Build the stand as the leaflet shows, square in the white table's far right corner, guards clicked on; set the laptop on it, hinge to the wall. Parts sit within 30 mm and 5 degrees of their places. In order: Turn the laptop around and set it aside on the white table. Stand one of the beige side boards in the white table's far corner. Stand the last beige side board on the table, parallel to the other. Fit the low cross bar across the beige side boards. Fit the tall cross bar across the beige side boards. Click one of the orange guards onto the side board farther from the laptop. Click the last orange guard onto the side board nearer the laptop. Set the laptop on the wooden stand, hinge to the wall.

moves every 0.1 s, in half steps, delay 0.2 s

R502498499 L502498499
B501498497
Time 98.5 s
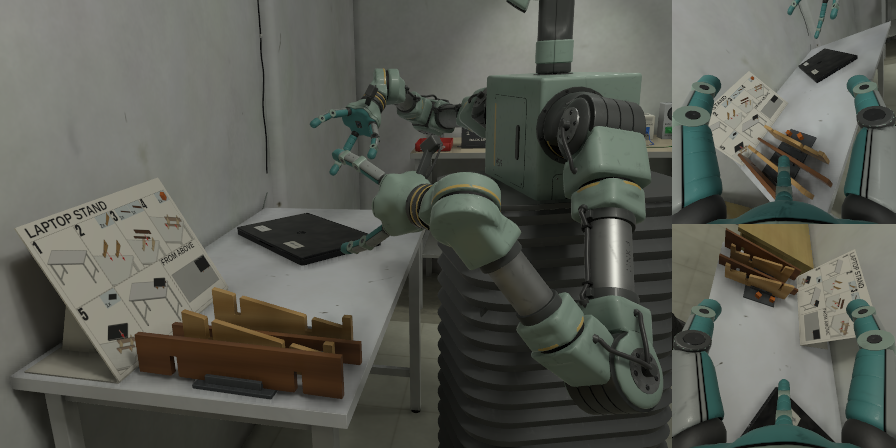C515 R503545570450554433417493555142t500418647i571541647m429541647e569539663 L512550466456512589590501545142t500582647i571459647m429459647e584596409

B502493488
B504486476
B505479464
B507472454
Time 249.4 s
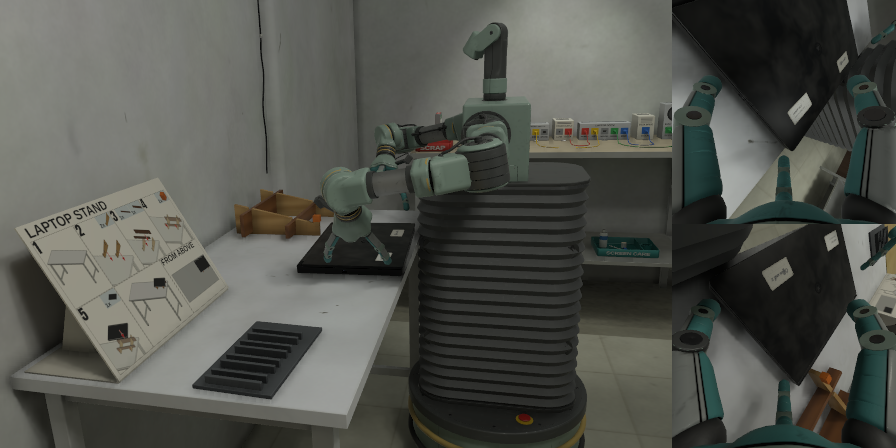C515 R532599671484571431408464485142t500417646i571541646m429541646e561569778 L511602576515570569516429569142t500582647i570459647m429459646e570549520

R500564487 L507546506
R499560489 L507542506
R499550489 L505534506500498500500
R497532484500506500500 L505522515500492500500
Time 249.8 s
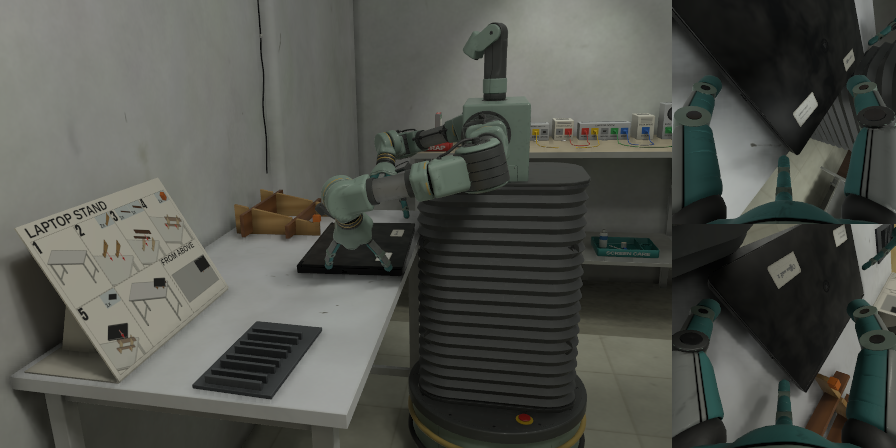C515 R532606669484571431408465485142t500417646i571541646m429541646e561575776 L511608576515570569516429569142t500582647i570459647m429459646e570549520

R495516476500514500500 L506510528500484500500
R494504468500522500500 L508502536500476500500
R492500464500528500500 L509498540500472500500
R496498467498524501500t500504502 L510498531500478500500
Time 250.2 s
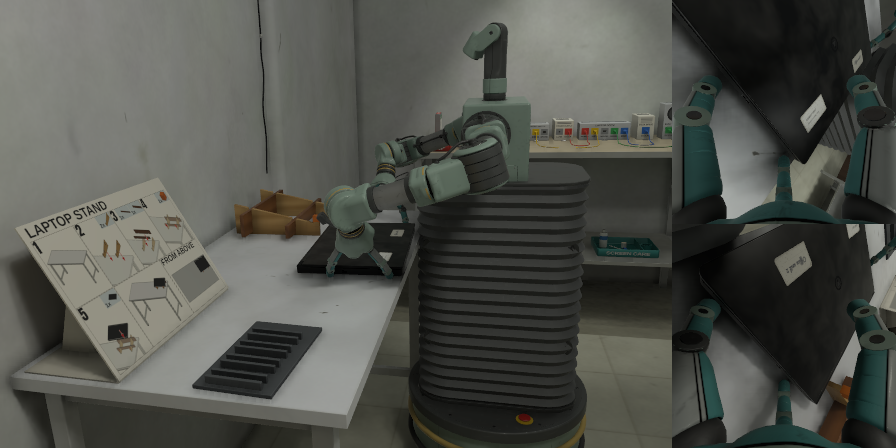C515 R531613667483571432407465487142t500417646i571541646m429541646e561581774 L512613578513570570513429569142t500582647i570459647m429459646e570549520

R499498470t500508504 L510504526503484501500m503506503
Rt500514506 Lm505512506
Rt500517508 L511506515508492498500m506517508
R500494480490512492500t500521509 L509502514507492492500m507521509
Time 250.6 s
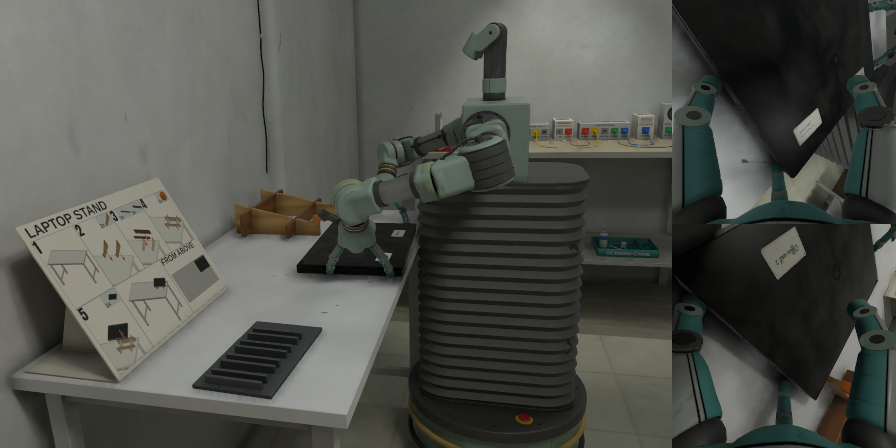C515 R529613665478573435407465493142t500406641i571541646m429541646e558580770 L511612582506573568507432573142t500582647i570459647m426444641e572549520

R492488484489512481500t500523510 L503496516505494482500m508524509
R485480487486514469500t500525510 L497488517503492472500m508526509
R482472489484514461500t500527510 L490478518500492462500m508529509
R478468490481516454500t500529511 L488472517500490456500m508532510
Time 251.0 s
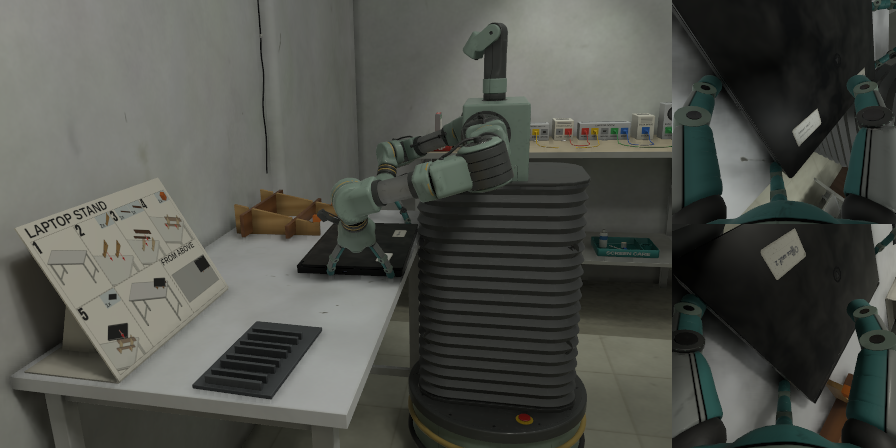C515 R530613664481573435406468491142t500407641i571541646m430542646e557580770 L512612582509574567505433574142t500582647i570459647m428443642e571549520

R477466493481516449500t500532511m498496501 L486472517496490453500m509534510
R476466491482516447500t500533510 L485474516495490452500m509536510
R475468489482516447500t500533509 L486474517493490452500m509538509
R479470488483518448500t500530507m495495500 L487476519494488454500m509541509
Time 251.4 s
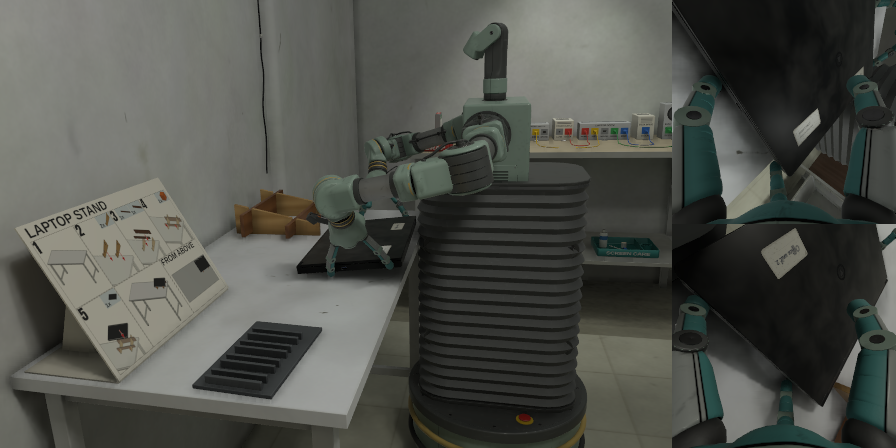C515 R528610665495574432401486492142t500410643i571541646m432544646e556575770 L510609582524573564492436576142t500582647i571459647m429443642e561551523

R482472489485518452500t500528506 L490478522495488456500m509543508
R488476484483514464500m494494499 L497482521500494467500m509546508
R493482479482506475500m493494498 L502486523508500479500m509548508
R497486475480498485500 L507488525514508487500m508550507
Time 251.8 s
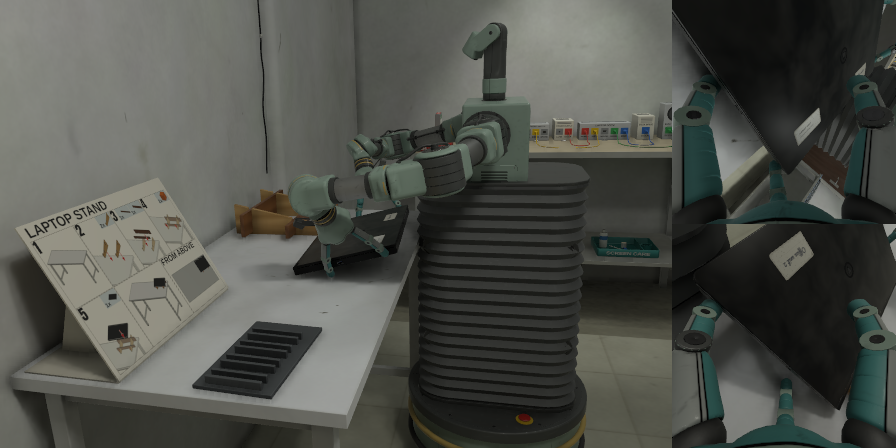C515 R525607666512570429401508491142t500420647i571541646m432543648e553572769 L507606581541569560478444580142t500582647i571460647m431443643e550552528

R500488471478492490500t500520504m495497498 L509490524518512492500m507552506
R500490471479490492500t500518504m495500499 L509492524518514492500m507554505
R503490472481492493500t500516503 L511492524517512494500
R507488477487498500500t500515503m496502498 L515490522515508500500i500504501m507549504
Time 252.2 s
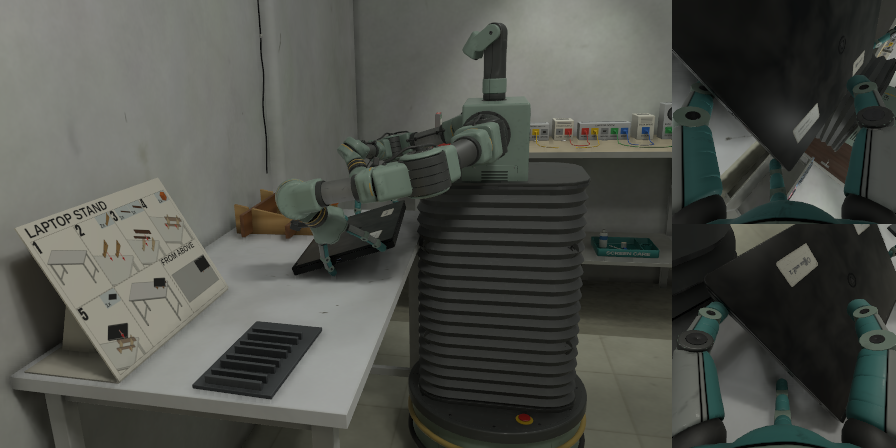C515 R525605665523563426403514482142t500425649i571541646m429537647e552575766 L507605583552562558480442579142t500582647i571457646m433446644e544553532

R513486481493506508500t500514503 L520488519512502508500i501505501
R519484480498510514500t500514504m496503497 L527484516511498515500m507544502
R524480480501512522500m496504498 L529478515511494519500i501506501m505544501
R524476480503512525500t500514504m500507499 L529474515511494524500i500508502
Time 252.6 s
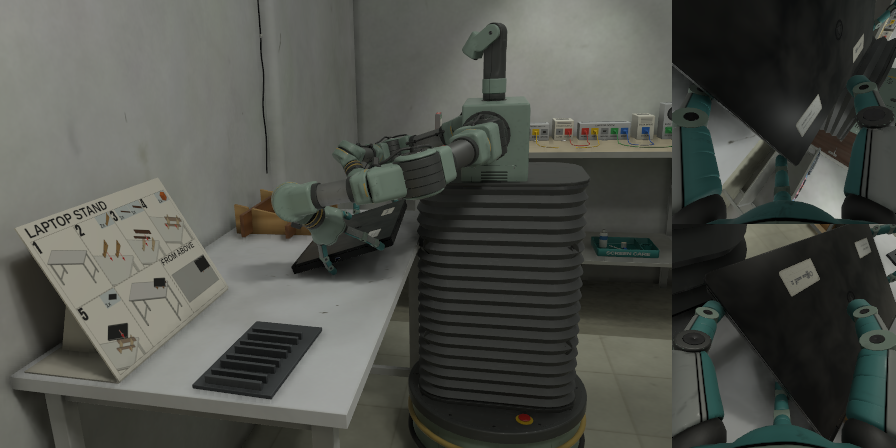C515 R526604664529559425405511472142t500422648i571541646m427536647e552577764 L508604583556560557489437577142t500582647i571455646m433457647e543554533

R522474481502512528500t500515504 L528472513512492525500i499509503m504541501
R519472480502512528500m507508502e503494505 L526472514511492528500i498510503m504540500
R517472479501510530500t500515504m511508503 L525472515512492530500i498512503m505537500
R516472477502510532500m515508505 L522474519512494532500i499514503m506536501
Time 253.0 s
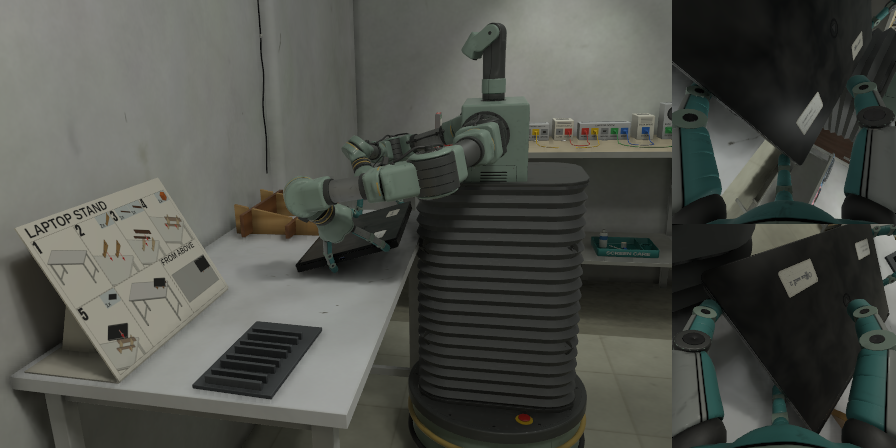C515 R529604664520565426404499473142t500419647i571541646m418536643e553576767 L511604582549564559498433574142t500582647i571451645m431462648e550552528

R514472478502508532500t500515505m518508506 L520474519512494532500i500516503m507535501
R512470479502508532500m520508506 L520476519512494532500i502517503m508533501
R513472481500508533500m522509506 L520476519512494532500i503518503m510532502
R512474479499506531500m524510506 L520476519513496529500i504519502m511531502
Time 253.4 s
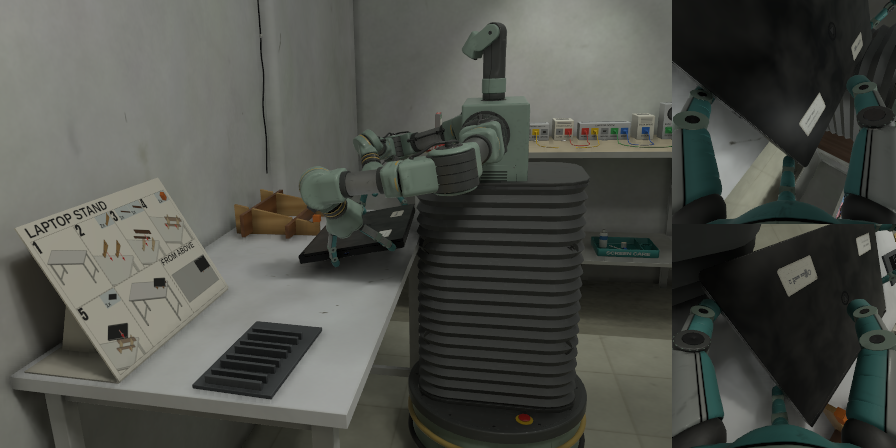C515 R531602663509569429405485473142t500418646i571541646m416536642e554575769 L513602581538569562508431572142t500582647i567450646m425466646e559550524

R512476479498504529500t500517505m525510506 L518478520512496525500i505520502m512530503
R509478481497504521500m526511506 L515480522510496517500i506521501m512529503
Rt500518505m528511506 Li507521501m513528503
Rm529512506 Li507521501m514527504
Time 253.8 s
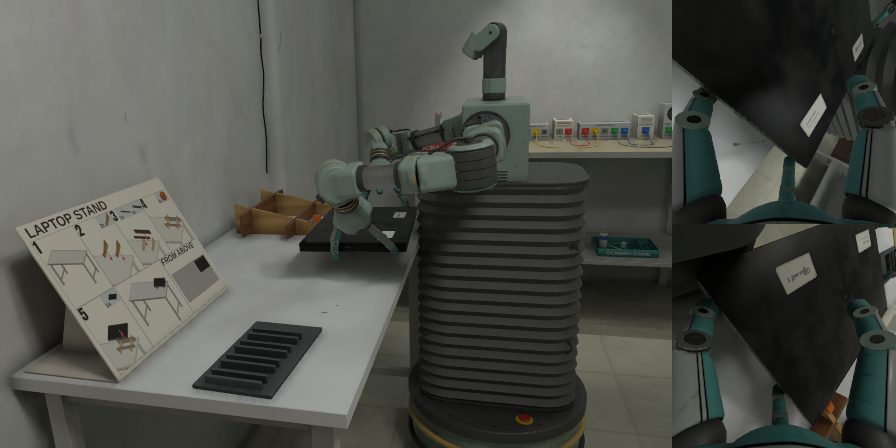C515 R532601663497573431408472474142t500417646i571541646m419536643e554572770 L515600581526572564519431570142t500582647i566452647m425466646e567549521

Rm530511506 L509486524i508521501m514526504
Rm531511506 Li508522500m514526504
Rm530508506 Li507523500m514526504
Rm532508506 Li507524500m514525504
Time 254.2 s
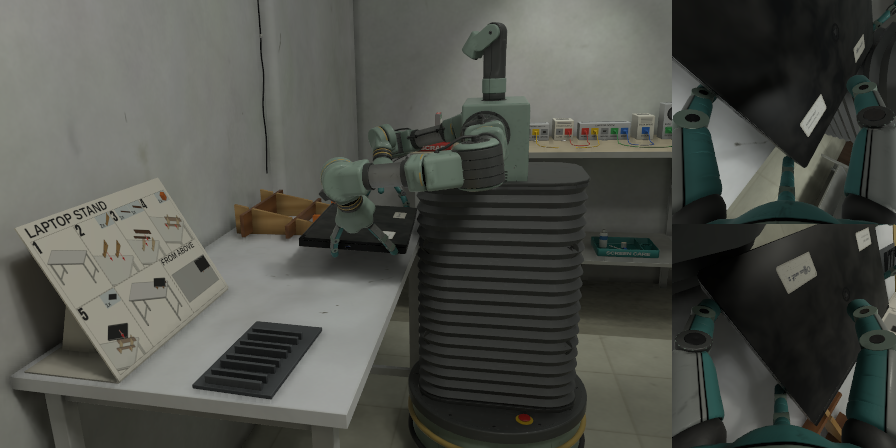C515 R533600663494573432409468475142t500418647i571541646m421539644e554572770 L515600581522573565521432570142t500582647i568453646m426465646e569548521

Rm533508506 Li507524501m514524505
R498482486t500516504m534509505 L503484531510500502500i507525501m514523505
R488480499492498506500m535509505 L494482545i507527501m514522505
R476476515m535508506 L480476562511502504500i505528501
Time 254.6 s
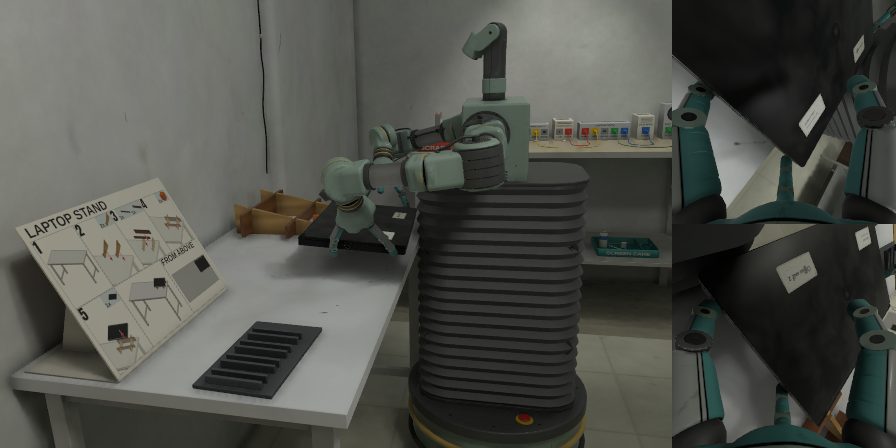C515 R533600663493573432409468475142t500419647i571541646m423541644e554572770 L515600581522573565520432570142t500582647i571455645m428462647e569548521

R462470533493498508500m535507505 L465472582510504507500
R451466547t500514503m536507505 L454468596i502528502m511524504
R445464556493498508500t500513503m536506505 L447468606510506508500i501528502m510524504
R442464560493496508500m537505506 L445468611510506508500i500529502
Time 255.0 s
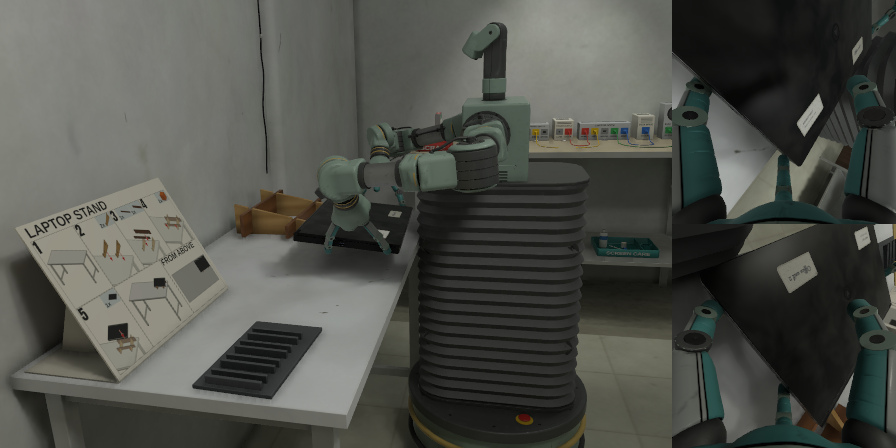C515 R529599668491573433409467476142t500420647i571541646m426543645e556571773 L512599585522573565519431570142t500582647i575456645m431459647e565549522

R443464562495496509500t500513504e512494512 L444466612i499529502m509524504e412502543
R442464560t500512504m537505506e514494516 L444466614510506508500i498529503m508523504
R442464560493496510500m537504506 L444468612510506508500
R442464560m538504506 L444468614509506509500i497528503m507523504
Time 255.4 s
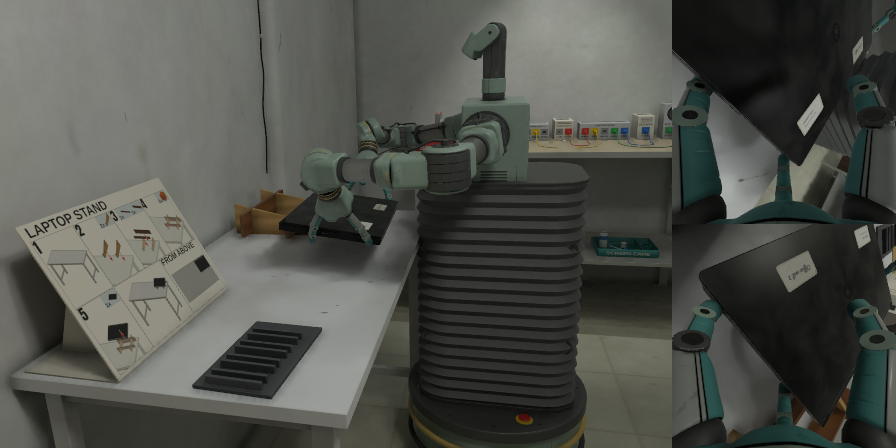C515 R519597681488574433409465477142t500419647i571541646m427543645e562567779 L502596597520572566521431569142t500582647i575458645m432460648e553550527

R442466560493494510500 L444470614509506511500m507523503
R442468560 L443470614i496529503
R441468558493494510500m538504505 L443470614510508508500m507523503
R441468558493494510500t500512504 L443472614510508508500i496528503m506522503
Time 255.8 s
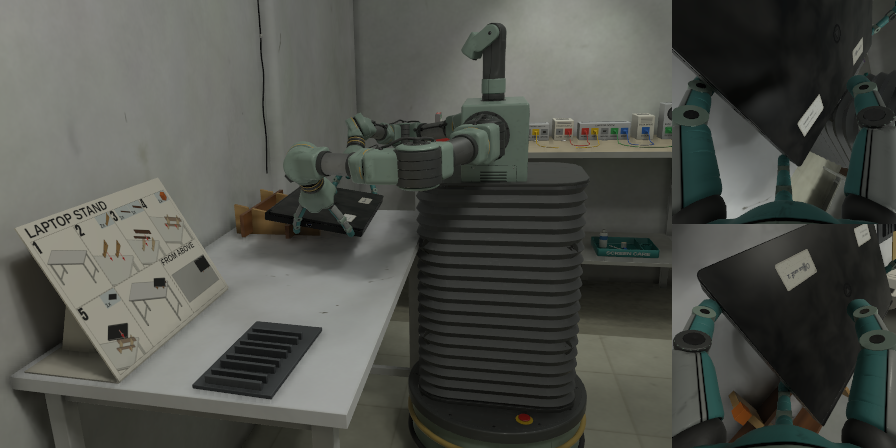C515 R509594694486574434410463478142t500419647i571541646m428542646e565566783 L491594611519573566523431569142t500582647i574459645m431460647e541550534

R441468558 L444472614510508508500i496528503
R441470558495492509500m538503505 L445472615509508509500i496528503
R440470556495492509500 L445472615509508509500i496528503
R440472556494492511500t500512503 L445474615509508511500m507520504
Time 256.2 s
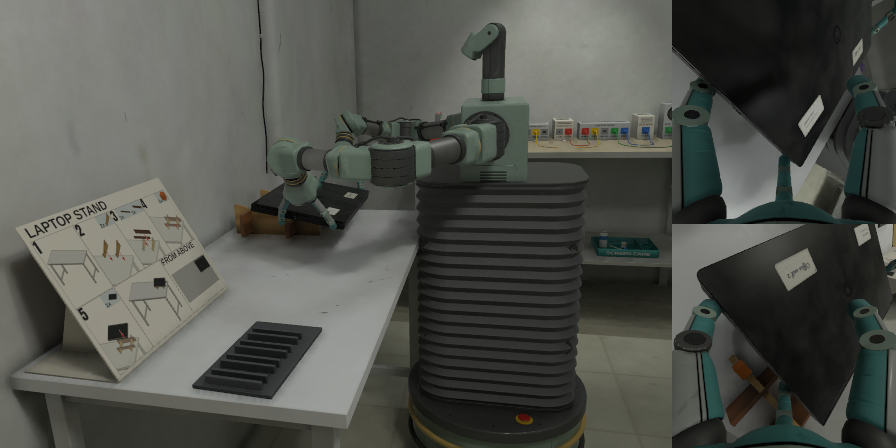C515 R499592708484574435410461478142t500418647i571541646m428542646e566564784 L480592625517572567525431568142t500582647i572460646m430460647e529550545

R440472556 L445474615i496527503
R439472554494492511500 L445476615509508509500m507519504
R439472554 L445476615509508509500i496526502
R440472552496492511500 L448476612509508509500m508519504
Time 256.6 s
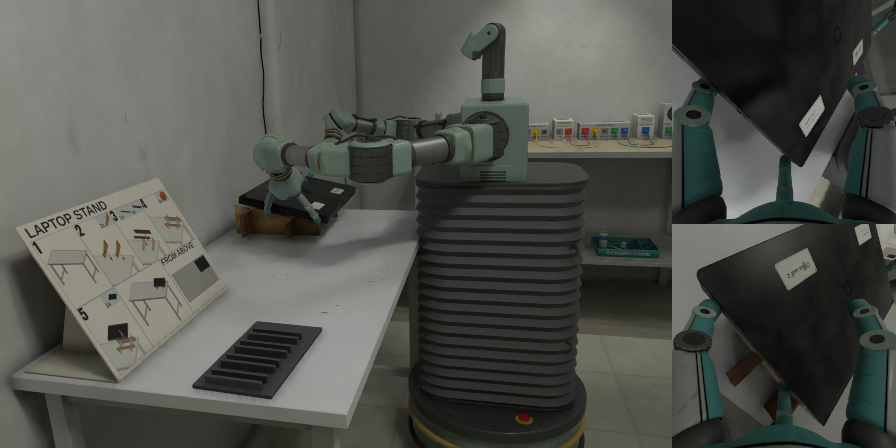C515 R489591721482574436411459479142t500419647i571541646m429542646e565562784 L469591638516572568527431567142t500582647i571460647m429461647e519550557

R444472546496492511500t500511503 L453476608509508509500m508518504
R452472533t500510503m537503504 L461476597i498524502m509518504
R461474520 L472476583508508507500i499524502
R473474504493492510500t500509503 L486478566i499523502m510517504
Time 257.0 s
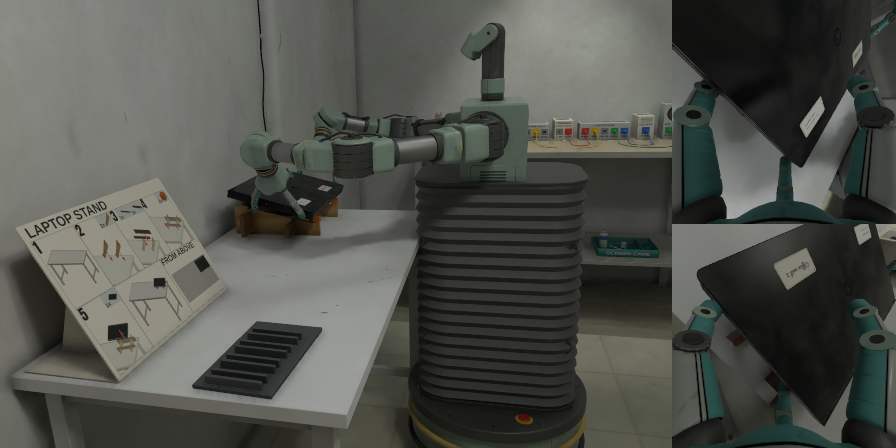C515 R479590735480574436412458479142t500420647i571541646m429541647e561560780 L458591652514572568529431566142t500582647i569461647m428461647e510550572

L498478549i499522502
R494476477m534505504 Li499521502m512518505
Rt500508502 Li499521502m513518505
Rt500507502 Li499520502
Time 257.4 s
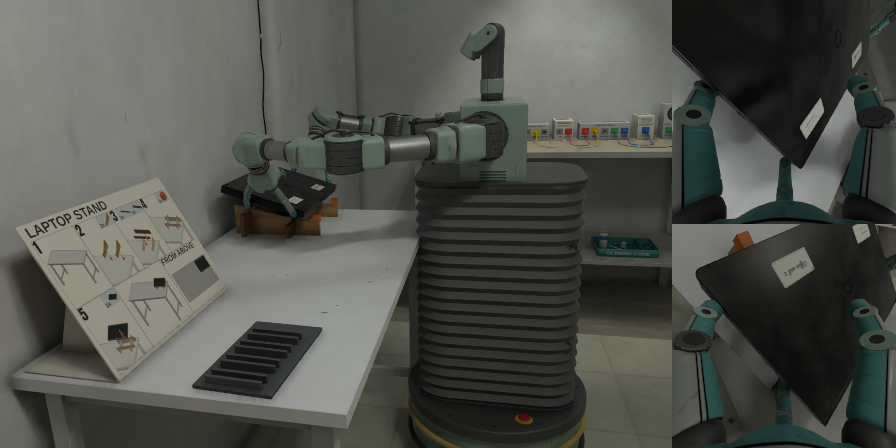C515 R474590742478574436412457480142t500420647i571541646m431540647e557558777 L453591659513572568531431566142t500582647i570462647m426459646e507549582

Rm533506504 Lm513519505
R498478468t500506502 L514480526i498520502m514519506
R496486467495488503500m532506504 L512492525508506498500i498519502
R492496468495488498500t500505502 L510506526508506494500m515519506
R491506467496488495500m531506504 L509520524507506492500i498518502
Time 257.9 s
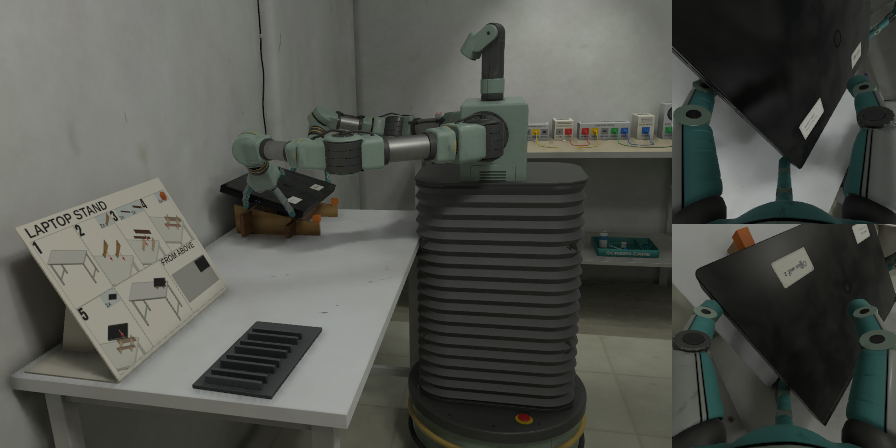C515 R473590742478574436412456480142t500420647i571541646m431540647e557558777 L452591660513572569531431566142t500582647i571461647m427459645e506549582

R491514467t500505502 L510526526507506492500
R496518467496490500500t500505502m531507504 L512524525i497518503m516520507
R498518468t500504501 L514518525i497518503
R500512471495492504500m531507503 L514512525505504502500i497517503m515521506
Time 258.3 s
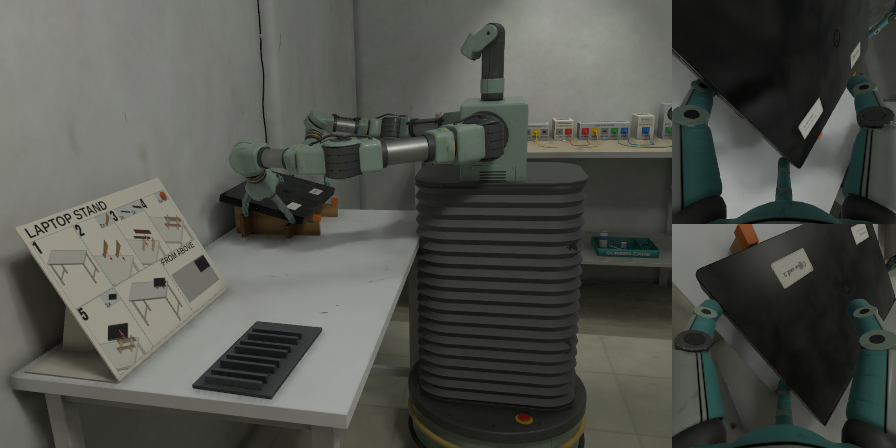C515 R472594742482575437410461479142t500419647i571541646m430540647e554558774 L451597660517570569527429565142t500582647i572461646m428458646e506552585

R500506476497496503500t500503501 L512506521503502501500i496517504m515522506
R499504478499498503500m531507503 L511508519501500502500m516521506
R499506483499498503500t500503501 L508510516501500502500i496516503
R499500489498498505500m528508503 L505504511m518518506
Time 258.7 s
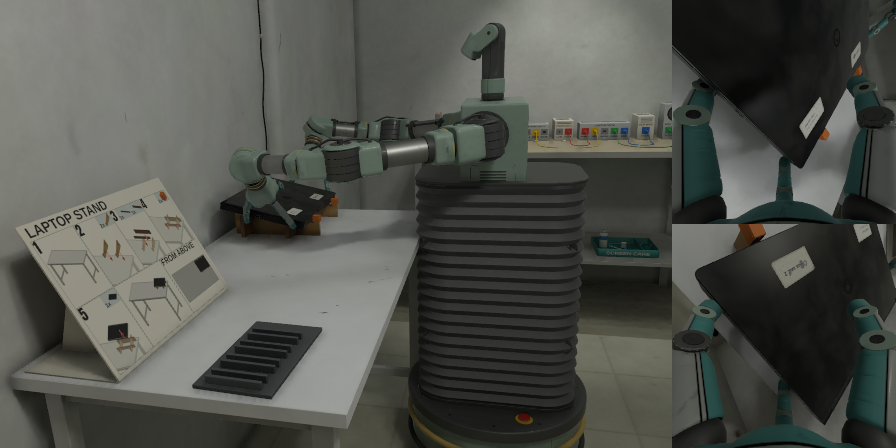C515 R472599742483576437409463480142t500419647i571541646m431540647e553560772 L452601659518571568526430566142t500582647i572461647m427460646e505555587

R502496495m525507503 L503502503
R505494506t500503501m523506502 L499500494i498511501m517516506
R507490515t500502501m519504502 L498498486i497507501m518512505
R508490512t500499500m516503502 L499496487i497503501m517509505
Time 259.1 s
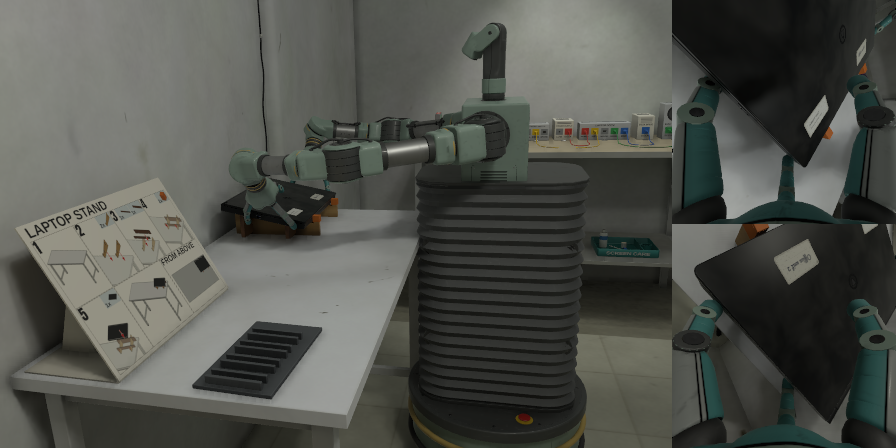C515 R472601743482577438408464482142t500420647i571541646m438544648e553561772 L452602658518572567526430567142t500582647i571468648m428466647e505555588

Rt500497499m511502501 L500494491503498503500i499499501m515505504
Rm506502501 Li501495500m509502503
Rm503502500 Li502489498m503502501
Rm500502500 Li501489498m500499500
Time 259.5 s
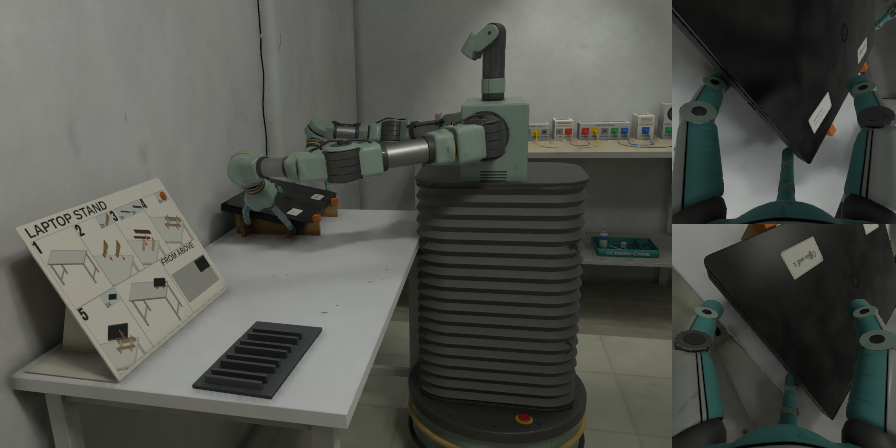C515 R473601745483576437409463481140t500419647i571541646m445545650e554561772 L451603656518571568527430566134t500582647i569471649m439471651e505556587

Rm499502499 Lm498497499
R508488507m498502499 L504494489i501496499m497495499
R518486525m497502498 L504490470m495494498
R539476533m496502498 L518478452m493493497
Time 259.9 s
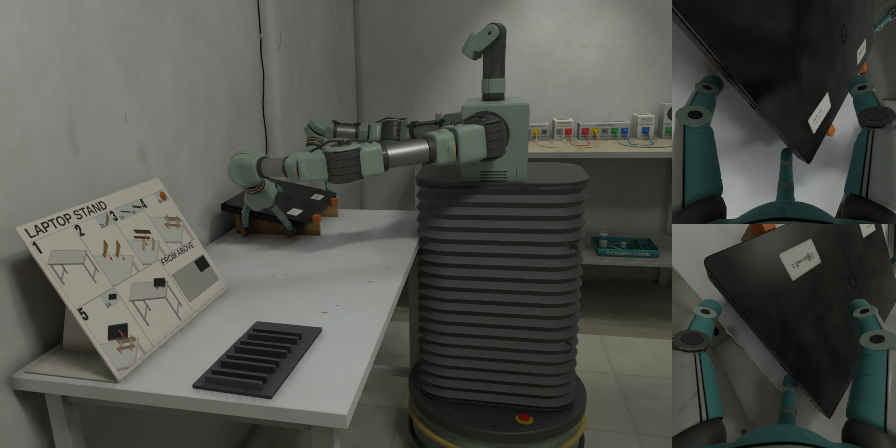C515 R473600745483575436409462480142t500418647i571541646m440544650e553561772 L451602657517571569527430566139t500582647i570460647m438468651e506556586

R565464525m494499498 L544462447m494494497
R588448510m492496498 L573446449m495495497
R606434495m493496499 L594432450e544468390
R614428489 L604426452
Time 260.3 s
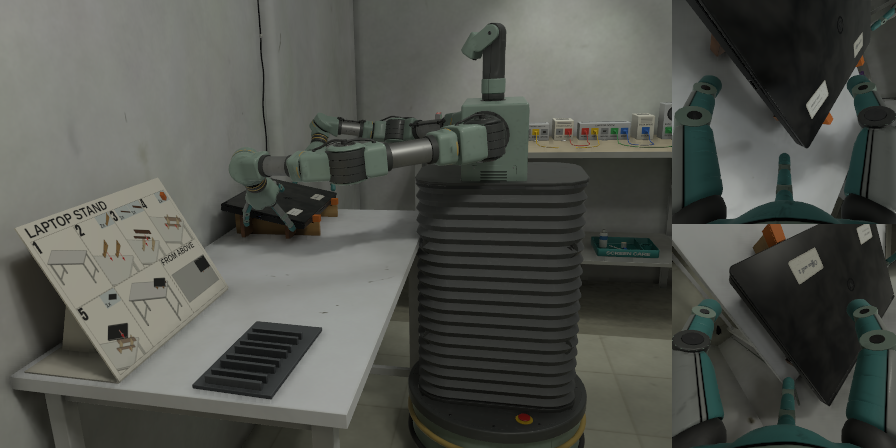C515 R479596749482575437410462480142t500418647i571541646m435545647e558561777 L454599650517571569527429566142t500582647i571459647m431461648e507555580

R615426487 L606424453
R609432487 L601432456
R598438488499498498500 L592436460
R585446489 L579446466
